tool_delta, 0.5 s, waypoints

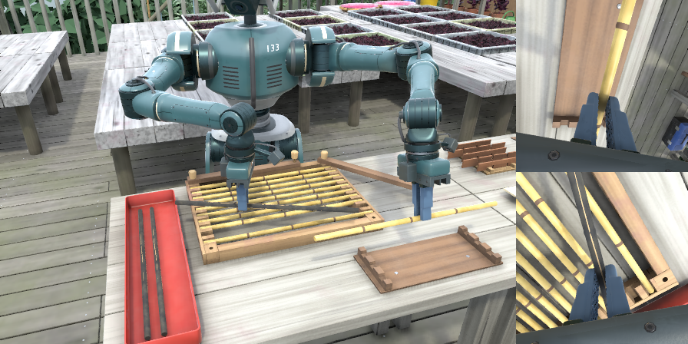R -48 531 815, 1 100 -1, -12 -1 -99, 10. L 334 504 722, 7 96 -26, 26 -27 -92, 11. Base. Camera 1429, -1 48 88, 100 2 0

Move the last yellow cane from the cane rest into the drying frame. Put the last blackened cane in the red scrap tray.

R413528500500500568490 L386399473518497500489 B500500500
